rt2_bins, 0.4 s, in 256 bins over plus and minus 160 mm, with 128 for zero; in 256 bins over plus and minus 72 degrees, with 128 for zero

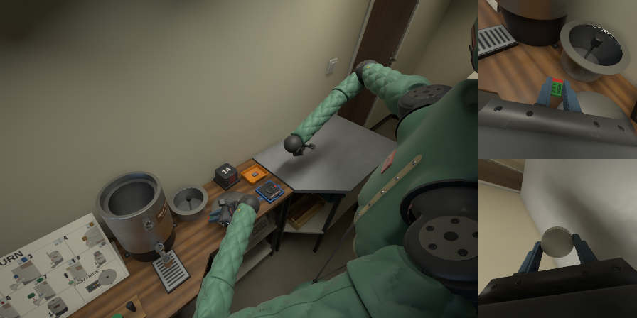R 442 -564 141, -10 -79 -61, -40 59 -70, 58. L 686 29 76, 76 23 -61, 29 -96 0, 21. Camera 323 519 970, 32 -67 -67, -90 -43 0

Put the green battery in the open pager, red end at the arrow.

0 128 128 128 128 128 128 143 90 84 132 124 146 74 225
